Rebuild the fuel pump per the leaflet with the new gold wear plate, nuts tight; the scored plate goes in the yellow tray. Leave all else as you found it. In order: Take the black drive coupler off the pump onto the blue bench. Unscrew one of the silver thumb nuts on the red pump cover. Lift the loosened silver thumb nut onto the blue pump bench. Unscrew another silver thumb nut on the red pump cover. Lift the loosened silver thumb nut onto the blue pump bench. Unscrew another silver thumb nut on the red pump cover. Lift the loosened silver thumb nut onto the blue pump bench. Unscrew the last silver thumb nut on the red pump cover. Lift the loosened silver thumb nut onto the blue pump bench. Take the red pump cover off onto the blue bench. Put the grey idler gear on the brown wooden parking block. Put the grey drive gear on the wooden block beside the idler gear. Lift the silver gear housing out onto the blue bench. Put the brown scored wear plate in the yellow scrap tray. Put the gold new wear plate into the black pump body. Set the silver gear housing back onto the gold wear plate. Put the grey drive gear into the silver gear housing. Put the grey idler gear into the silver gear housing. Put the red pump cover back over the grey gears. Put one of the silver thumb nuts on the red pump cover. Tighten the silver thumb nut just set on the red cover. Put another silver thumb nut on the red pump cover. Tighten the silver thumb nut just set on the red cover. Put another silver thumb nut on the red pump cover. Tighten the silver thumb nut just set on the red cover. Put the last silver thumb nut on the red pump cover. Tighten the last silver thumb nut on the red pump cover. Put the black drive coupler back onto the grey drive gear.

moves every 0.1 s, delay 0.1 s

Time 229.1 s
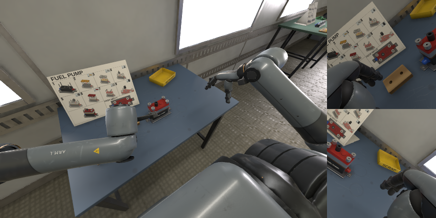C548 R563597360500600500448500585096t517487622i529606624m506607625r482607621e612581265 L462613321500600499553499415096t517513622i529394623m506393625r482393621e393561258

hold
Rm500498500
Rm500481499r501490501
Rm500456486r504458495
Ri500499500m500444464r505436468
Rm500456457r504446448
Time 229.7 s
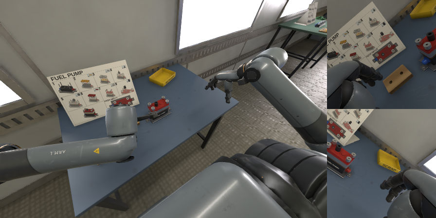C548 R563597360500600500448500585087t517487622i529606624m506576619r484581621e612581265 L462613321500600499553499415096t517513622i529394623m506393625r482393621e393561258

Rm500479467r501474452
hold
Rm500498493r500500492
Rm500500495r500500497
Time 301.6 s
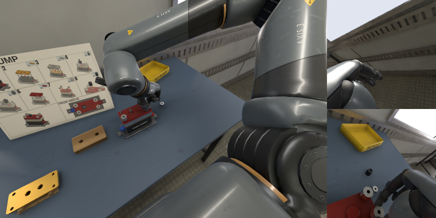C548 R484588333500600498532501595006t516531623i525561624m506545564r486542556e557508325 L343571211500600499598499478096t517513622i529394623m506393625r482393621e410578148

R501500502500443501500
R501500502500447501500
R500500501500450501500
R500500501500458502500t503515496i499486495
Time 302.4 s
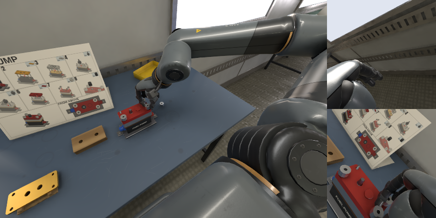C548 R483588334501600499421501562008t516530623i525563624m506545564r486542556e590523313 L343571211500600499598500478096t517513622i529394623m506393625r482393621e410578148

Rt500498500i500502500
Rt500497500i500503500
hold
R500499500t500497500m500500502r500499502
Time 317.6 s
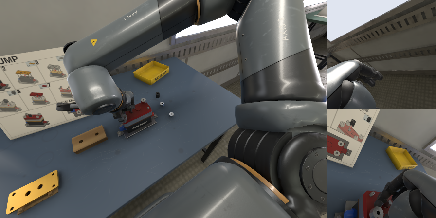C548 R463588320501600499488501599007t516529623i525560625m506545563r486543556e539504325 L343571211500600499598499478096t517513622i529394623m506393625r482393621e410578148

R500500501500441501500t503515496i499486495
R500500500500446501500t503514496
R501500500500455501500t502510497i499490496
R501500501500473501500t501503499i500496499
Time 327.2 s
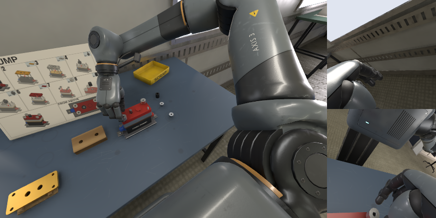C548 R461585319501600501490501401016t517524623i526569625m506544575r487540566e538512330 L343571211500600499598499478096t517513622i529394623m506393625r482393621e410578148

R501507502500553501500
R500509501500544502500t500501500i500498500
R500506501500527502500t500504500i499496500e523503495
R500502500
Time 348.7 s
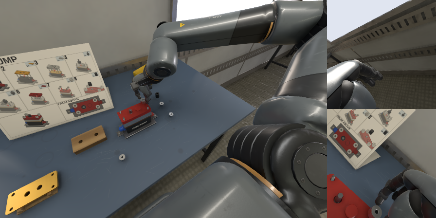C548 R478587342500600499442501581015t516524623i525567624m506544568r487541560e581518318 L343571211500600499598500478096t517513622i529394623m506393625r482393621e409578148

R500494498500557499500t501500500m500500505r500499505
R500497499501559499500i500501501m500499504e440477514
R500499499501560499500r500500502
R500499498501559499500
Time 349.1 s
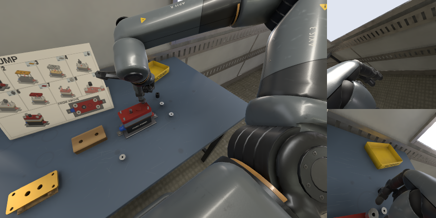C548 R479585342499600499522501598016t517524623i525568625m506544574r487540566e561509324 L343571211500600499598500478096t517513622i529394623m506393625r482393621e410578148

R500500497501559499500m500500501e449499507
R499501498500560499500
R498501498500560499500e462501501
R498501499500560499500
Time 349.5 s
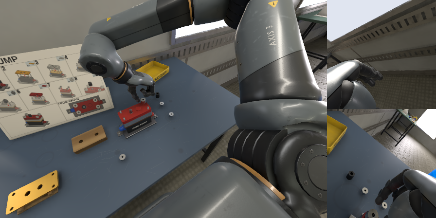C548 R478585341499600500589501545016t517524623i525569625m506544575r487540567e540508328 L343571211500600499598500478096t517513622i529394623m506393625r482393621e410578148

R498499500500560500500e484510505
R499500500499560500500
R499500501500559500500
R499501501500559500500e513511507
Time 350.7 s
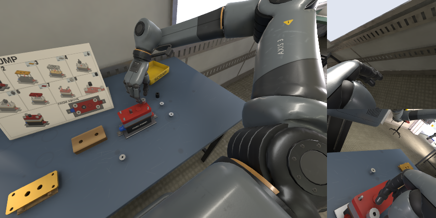C548 R476585342502600500442501419016t517524623i525569625m506544575r487540567e560517329 L343571211500600499598499478096t517513622i529394623m506393625r482393621e410578148

R501510501500545502500t500502501i500496500e537510485
R500507501500527501500t500504501i499494500
Rt500505500i499494500
Rt500506500i499495500
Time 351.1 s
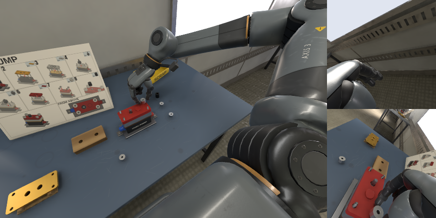C548 R477588342501600500409501460011t517526624i525564625m506544575r487540567e575519323 L343571211500600499598500478096t517513622i529394623m506393625r482393621e409578148

Rt501505499i500495499
Rt501512497i499488496m500500498r500500498
R501500500500497500500t502520493i498481492m500500497r500500497
R500500499500482500500t502518494i499483493
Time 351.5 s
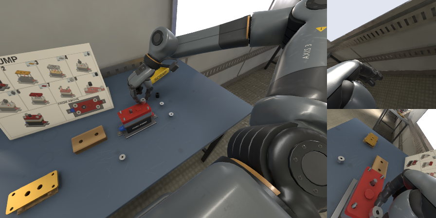C548 R477588342501600500409500459007t516530624i525562625m506544574r487540566e575519323 L343571211500600499598500478096t517513622i529394623m506393625r482393621e409578148

R499500499501464500500t503514496i499485494m500500497r500500497
R499500499500451500500m500500497r500500497
R499500499500444500500m500500497e455501519
R500500498500442500500m500500497r500500497
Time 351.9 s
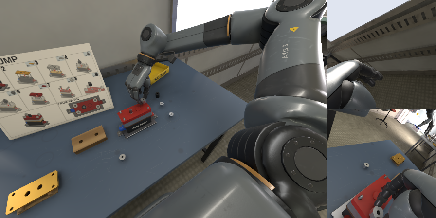C548 R476588342500600500445500416006t516530623i525561625m506544570r487540562e566521329 L343571211500600499598500478096t517513622i529394623m506393625r482393621e410578148

R500499498500441499500
R501499498500440499500m500500497r500500497
R501500498501441499500e458496502
R502500499501441499500i499486495m500500497r500501498
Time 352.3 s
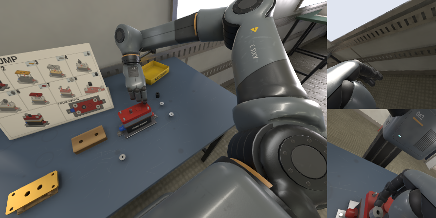C548 R477588341499600500530500405006t516530623i525561625m506544567r487540559e546522334 L343571211500600499598500478096t517513622i529394623m506393625r482393621e410578148

R502499499501441499500
R502499499501441499500e480486493
R502499500501440499500m500501498r500501499e485476488
R503499500501440499500e495475487
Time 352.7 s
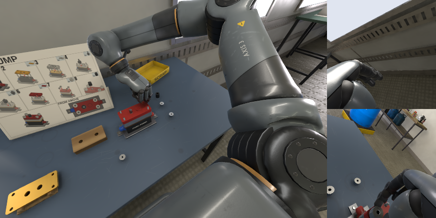C548 R477588340499600500593501462006t516530623i525561625m506544565r487541557e534518333 L343571211500600499598500478096t517513622i529394623m506393625r482393621e410578148

R503499501501441500500r500501499
R503500501500441500500t503514496e517483491
R503500502501441500500i499487495r500501500
R502499502501440500500
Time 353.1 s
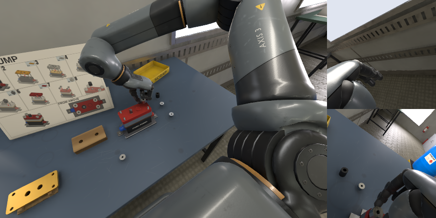C548 R478588341499600499587501548007t516530623i525561625m506545563r486542556e536509328 L343571211500600499598499478096t517513622i529394623m506393625r482393621e410578148

R501500502500441500500
R501500502500441500500t504516495i499486494
R501500502500441501500i499485494
R500500502500441501500t504518495i499484494
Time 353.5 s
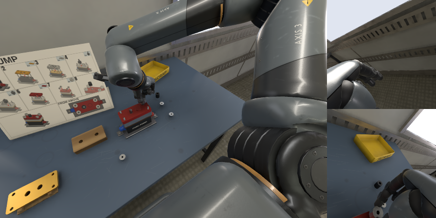C548 R478588342501600499517501598007t516530623i525561624m506545563r486543557e554508326 L343571211500600499598499478096t517513622i529394623m506393625r482393621e410578148

R500500502500442501500t503521493i498480492
R500500501500447501500t503523492i498478491
R499499501500456501500t503517495i499483494
R500499501500473501500t502505499i500494498
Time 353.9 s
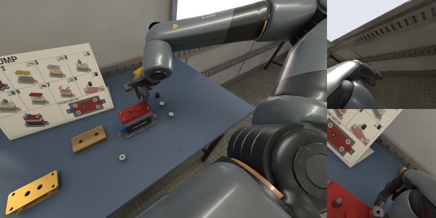C548 R478588342501600500440501580006t516531623i525562625m506545563r486543557e577517320 L343571211500600499598499478096t517513622i529394623m506393625r482393621e409578148

Rt501499500i500501500
R500500501499498501500t500498500
Rt500498500i500501500
Rt500498500i500502500
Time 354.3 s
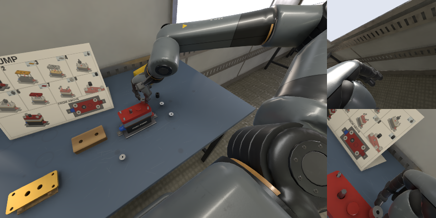C548 R478588342501600500427500569009t516528623i525563625m506545563r486543557e582520318 L343571211500600499598500478096t517513622i529394623m506393625r482393621e410578148

Rt500496500i500505500m500500502r500499501
Rm500499506r500499505
Rm500498507r500497507
R500499499500503500500t501499500m500499507r500498507
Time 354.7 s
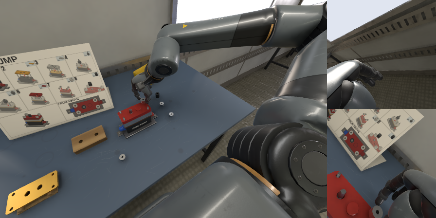C548 R478588342500600500427501569015t516525623i525568625m506544567r487542559e582520318 L343571211500600499598500478096t517513622i529394623m506393625r482393621e410578148

R501495499500519500500m500500506r500499505e490489502
R501491499500537500500r500500503e477480507
R501491499500550500500r500500502e461476512
R500494499500557499500m500500501e447475515
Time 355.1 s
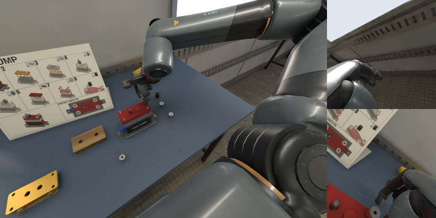C548 R478586342500600499457501590015t517524623i525568625m506543574r487540566e578516320 L343571211500600499598500478096t517513622i529394623m506393625r482393621e409578148

R500497499501560499500e439477514
R500499498501560499500m500500501
R500500498501559499500
R499500498500560499500e448499508
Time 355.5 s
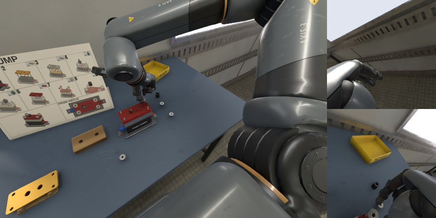C548 R479584341499600499542501591015t517524623i525568625m506543575r487540566e555507325 L343571211500600499598500478096t517513622i529394623m506393625r482393621e410578148

R499500498500560499500
R499500498500559499500e464502502
R498501499500560499500e472504501
R497499499500560500500
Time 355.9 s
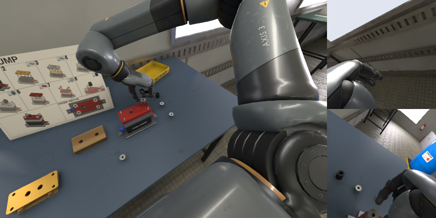C548 R478585340499600500597501524015t517524623i525568625m506544575r487540566e537508328 L343571211500600499598500478096t517513622i529394623m506393625r482393621e410578148

R498500500500559500500
R499501501500559500500e504513508
R499501501499559500500
R499500501499559501500
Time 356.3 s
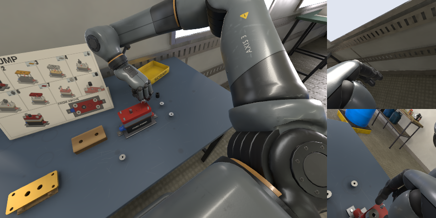C548 R477585340500600501580500440015t517524623i525568625m506544575r487540566e533513330 L343571211500600499598500478096t517513622i529394623m506393625r482393621e410578148

R499500502500559501500
R499500502500558501500
R500500502500559501500
R500500502500559501500e548498490
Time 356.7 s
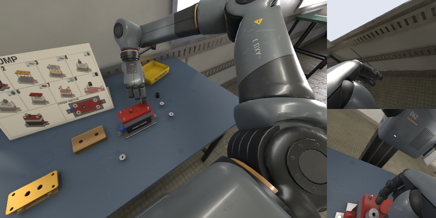C548 R476585341501600501504501400015t517524623i525568625m506544575r487540566e545516332 L343571211500600499598499478096t517513622i529394623m506393625r482393621e410578148

R501501502500559501500
R501503501500558501500
R501507501500553502500e548511484
R501509501501544502500t500502500i500497500
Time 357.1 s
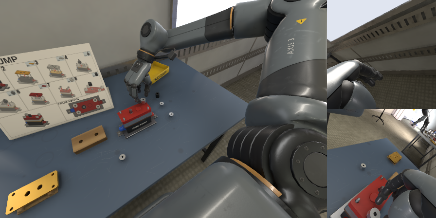C548 R477586342502600500426501433015t517524623i525568625m506544575r487540566e565516327 L343571211500600499598499478096t517513622i529394623m506393625r482393621e409578148

R500507501501526501500t500505500i500495500
R499502500500509501500
Rt500504500i500495500
Rt500501500
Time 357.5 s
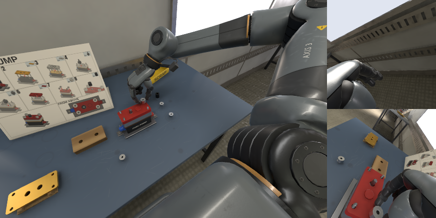C548 R477588342501600500408501460009t517528624i525564625m506544575r487540566e575519323 L343571211500600499598500478096t517513622i529394623m506393625r482393621e410578148

Rt500508498i499491497m500500499r500500499
R500500500500497500500t502518494i499483493m500500497r500500497
R500500500500482500500t502525491i498476489
R500500499501464500500m500500497r500500497
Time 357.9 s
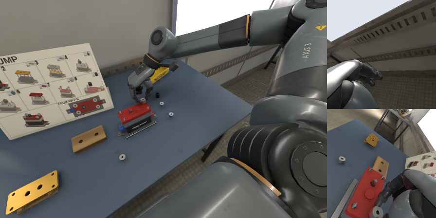C548 R477588342501600500411500455006t516530623i525561624m506544573r487540565e575519323 L343571211500600499598500478096t517513622i529394623m506393625r482393621e409578148

R499500499500451500500t504524492i498476490m500500497r500500497
R499499499500444500500t506523492i498476489m500500497
R499499499500441500500m500500497r500500497e449501517
R499499499500440500500t507521493i498478491m500500497r500500497
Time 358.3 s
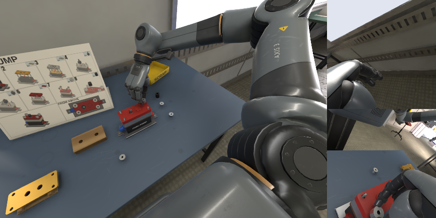C548 R477588341500600500465500406005t514531623i525561624m506544570r487540561e561521331 L343571211500600499598500478096t517513622i529394623m506393625r482393621e409578148

R500499498500441499500t507519494i499480492m500500497
R500500498501441499500t506518495i498482493m500500497r500501498e458497502
R501500499501440499500t506516495i499484493m500500497r500501498
R502499499501440499500t505514496i499485494
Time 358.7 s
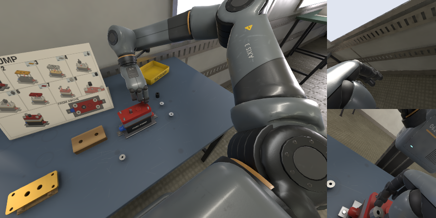C548 R477588341499600500550500413005t515530623i525561625m506544566r487541558e542520334 L343571211500600499598500478096t517513622i529394623m506393625r482393621e410578148

R502499499500441499500t505513496i499487495m500501498r500501499e480488494
R502500500500440500500t504514496i499486495e486477488
R503500500501440500500t504517495i499484494r500502499e495474486
R503499500501440500500t504520494i499480492
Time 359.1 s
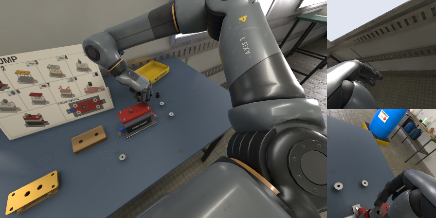C548 R477588340499600499599501484007t517530623i525561625m506545564r487542557e533515331 L343571211500600499598500478096t517513622i529394623m506393625r482393621e410578148

R503499502501441499500t504521493i498479491
R502500502501441500500e524486492
R502500502500440500500i498480492
R502500502500441500500
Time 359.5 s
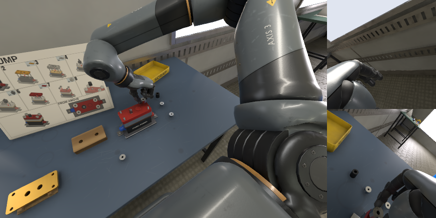C548 R478588341499600500574501567006t516530623i525560624m506545564r486543556e539507327 L343571211500600499598499478096t517513622i529394623m506393625r482393621e410578148

R501500502500441500500
R501500502500442500500t504520494i498482493
R501500502500442501500t504518494i498483493
R500500502500442501500t504517495i498484494
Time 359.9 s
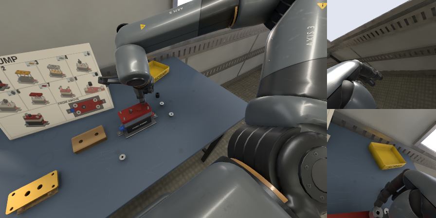C548 R478588342501600499495501600006t516530623i525561625m506545564r486543556e560509325 L343571211500600499598499478096t517513622i529394623m506393625r482393621e410578148

R500500501500447501500t504516495i499485494
R500500501499455501500t503512497i499489496
R500500501499473501500t501504499i500496499
Rt499499500i500499500
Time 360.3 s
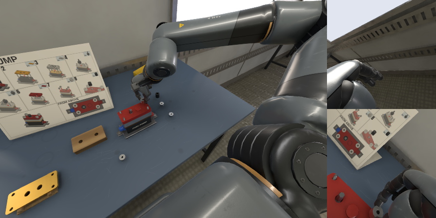C548 R478588342501600500430500572007t517530623i525562625m506545564r486543556e581518319 L343571211500600499598500478096t517513622i529394623m506393625r482393621e409578148

R500500501499499500500t499498500i500501500
R500500501499500500500t499498500
Rt500498500i500502500
R501500500t500496500i501505500m500500502r500499502
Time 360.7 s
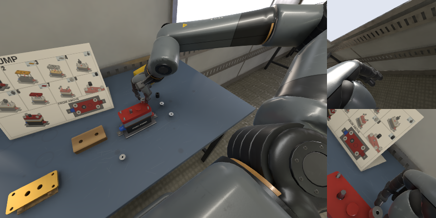C548 R478587343501600500427501569010t516527623i525563625m506545564r486543556e582520318 L343571211500600499598500478096t517513622i529394623m506393625r482393621e410578148

Rt500496500m500499506r500499505
Rt500498500m500500506
R500500500500503500500i500502500m500500506r500499505
R501496499500519500500m500500506r500499505e489488502
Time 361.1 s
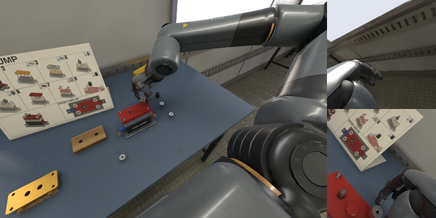C548 R478587343500600499428501569016t516524623i525568625m506544569r487542561e583520318 L343571211500600499598500478096t517513622i529394623m506393625r482393621e410578148

R501491499500537500500
R500490499500550500500r500499504
R500494498500557499500
R500497499501559499500m500500501e440477514
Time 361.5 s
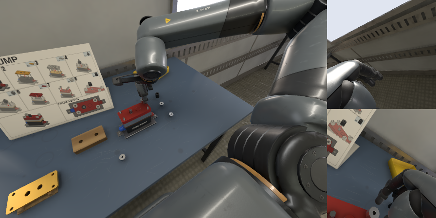C548 R478585342499600498478502597016t516524623i525569625m506544574r487541566e573513321 L343571211500600499598500478096t517513622i529394623m506393625r482393621e409578148

R500499499501560499500
R500499498501560499500e441490508
R499500497500560499500
R498500498500559499500
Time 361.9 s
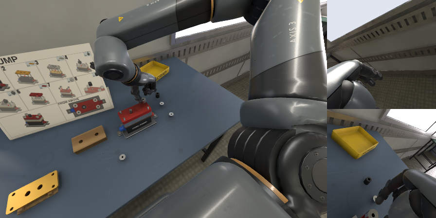C548 R479584341499600500562501579016t516524623i525569625m506544575r487540567e549506326 L343571211500600499598500478096t517513622i529394623m506393625r482393621e410578148

R499501498500559499500e464505503
R499500499500559499500e472502500
R498499499500559500500
R497500500500560500500
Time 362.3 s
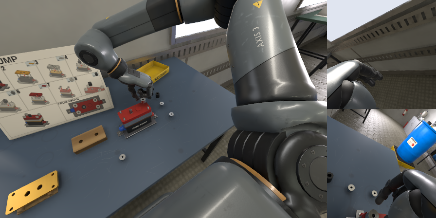C548 R478584340500600501600500502016t516524623i525569625m506544575r487540567e534508327 L343571211500600499598500478096t517513622i529394623m506393625r482393621e410578148

R498501501499559500500e503513508
R498500501499559501500
R499500501500559501500
R499500502500559501500
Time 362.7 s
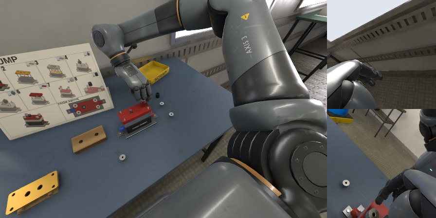C548 R477584340500600501565501424016t516524623i525569625m506544575r487540567e535513331 L343571211500600499598500478096t517513622i529394623m506393625r482393621e410578148

R499500502499559501500
R500500502499559501500
R501501502500560501500
R501501502500560501500
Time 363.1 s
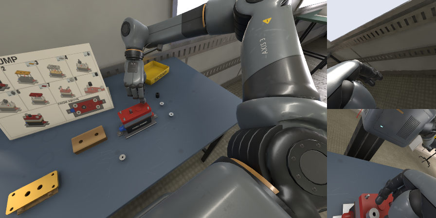C548 R476585341501600501482501402016t516524623i525569625m506544575r487540567e550516331 L343571211500600499598499478096t517513622i529394623m506393625r482393621e410578148

R501502501500558501500
R501506501500553501500e547508483
R500509501500544502500t501502500i500496500e538511485
R500507501500527502500t500505500i499494500e523508490
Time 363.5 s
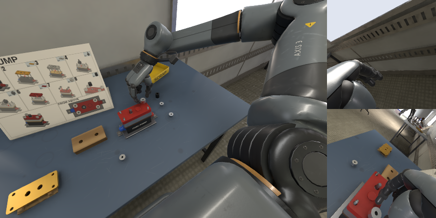C548 R477587342502600500416501446016t516524623i525569625m506544575r487540567e570517325 L343571211500600499598500478096t517513622i529394623m506393625r482393621e409578148

R500502500501509501500
R500501500501502500500t500504500i500495500
Rt500503500i500499499
R500500500t501504499i500494498
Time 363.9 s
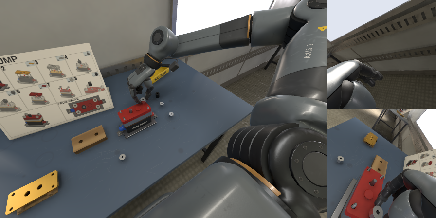C548 R477588342501600500408501461009t517528624i525563625m506544575r487540567e576519323 L343571211500600499598500478096t517513622i529394623m506393625r482393621e410578148

R500500500500496500500t502514496i499485494m500500497r500500497
R500500500500481500500t502522492i498476490
R499500499500464500500t503524491i498475489m500500497r500500497
R499500499500451500500t502516495i498481493m500500497r500500497
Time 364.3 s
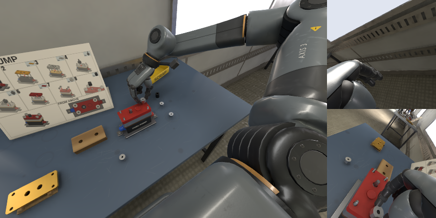C548 R477588342501600500417501444006t516531623i525562624m506544572r487541564e573519324 L343571211500600499598500478096t517513622i529394623m506393625r482393621e409578148

R499499499500444500500t504518494i498481492m500500497r500500497
R499499499500441500500t505520493i498478491m500500497e449501517
R499500498500441500500t505523492i498476490m500500497r500500497
R500499498500440499500i498476489m500500497
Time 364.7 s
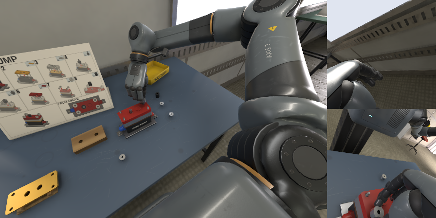C548 R477588341500600500486500401005t515531623i525562624m506544569r487541561e556521332 L343571211500600499598500478096t517513622i529394623m506393625r482393621e409578148

R501499498500440499500m500500497r500501497e458497503
R501500498501441499500t505521493i498478491m500500497
R501499498501441500500t505520494i498480492m500500497r500501498
R502499499501441500500t505519494i498481492m500501498r500501498e480486493
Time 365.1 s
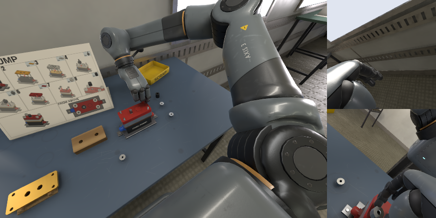C548 R477588341499600500568501426005t515531623i525561624m506544565r487541558e539520334 L343571211500600499598500478096t517513622i529394623m506393625r482393621e410578148

R502499499501440499500t505517495i499482493m500501498e485475487
R503499499501440499500t505516495i499484494r500501499
R503500500501441499500t504515495i499485494e506481490
R503500501500440500500i499486495
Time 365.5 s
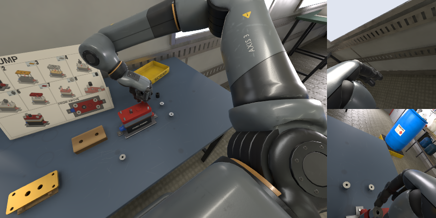C548 R478588340499600500600501506007t517530623i525561625m506545563r486543556e533513330 L343571211500600499598499478096t517513622i529394623m506393625r482393621e410578148

R503500502500440500500t502517495i499484494
R502500502501441500500t502521493i498480492e534489492
R502500502501440500500t503524491i498478490
R502500502500440500500
